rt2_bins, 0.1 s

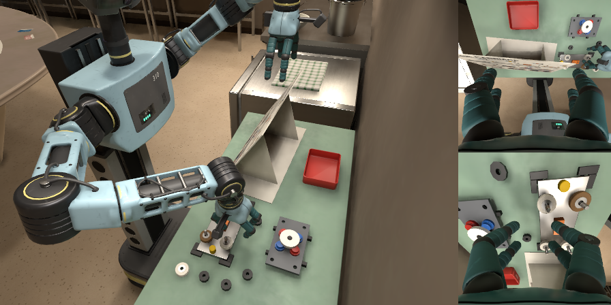R 471 -208 87, 3 19 -98, -100 7 -2, 47, tips 19 -30 131, 19 33 131, -19 31 131, -19 -31 131. L 491 88 402, 0 0 -100, 0 -100 0, 112, tips 19 66 131, 19 -66 131, -19 -66 131, -19 66 131. Base. Camera 637 -611 729, -30 68 -67, 93 37 -5

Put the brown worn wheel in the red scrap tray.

0 116 126 120 133 128 127 168 128 131 127 128 126 127 128 123 127 128 132 127 128 128 128 128 128 128 0 128 128 128 128 128 128 128 128 128 128 128 128 128 128 128
